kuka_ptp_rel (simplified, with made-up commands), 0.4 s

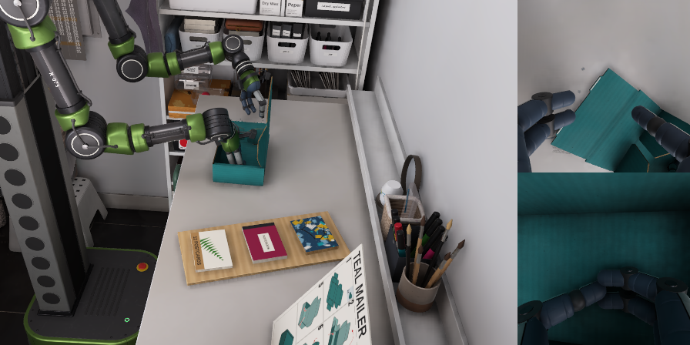R joints -13 6 92 44 -75 90, 557 -31 2, 31 12 -94, 6 -99 -10, 0, tips 0 -6 127, 12 3 130, -12 0 126. L joints 13 9 94 52 -78 107, 595 221 47, 25 -18 -95, 49 -82 29, 60, tips 0 39 137, 12 -38 138, -12 -38 139. Torso joints 747. Base. Camera 608 -1318 923, 0 81 -59, 100 3 5

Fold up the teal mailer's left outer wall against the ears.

R: GRIP(0.1)
L: PTP_REL {A1 0.27, A2 0.44, A3 -3.67, A4 1.02, A5 1.01, A6 -3.38}
L: GRIP(60.2)
